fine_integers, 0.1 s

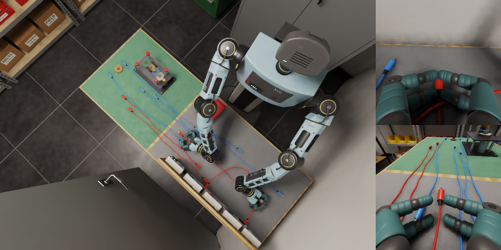R 478 -222 866, -3 -88 -48, -100 3 0, 15, tips 19 -16 109, 19 15 109, -19 15 108, -19 -15 108. L 562 381 867, 14 87 -47, 99 -15 1, 0, tips 19 6 109, 19 -7 110, -19 -9 110, -19 12 110. Base. Camera 569 -132 2213, -12 -8 -99, -54 84 0
47797,-22206,86649,15387,-15810,9136,1474,1857,-1561,10891,1857,1532,10874,-1857,1481,10819,-1857,-1496,10801,56231,38056,86742,-16982,-14656,-10225,0,1857,612,10916,1857,-727,10958,-1857,-942,10996,-1857,1152,11003,0,0,0

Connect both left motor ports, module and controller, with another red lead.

47413,-24128,86580,15344,-15784,9119,1485,1857,-1577,10900,1857,1558,10889,-1857,1681,11019,-1857,-1593,10999,56244,38108,86589,-16989,-14618,-10219,0,1857,112,10916,1857,-309,10921,-1857,-932,10878,-1857,1203,10836,10,-3,-2
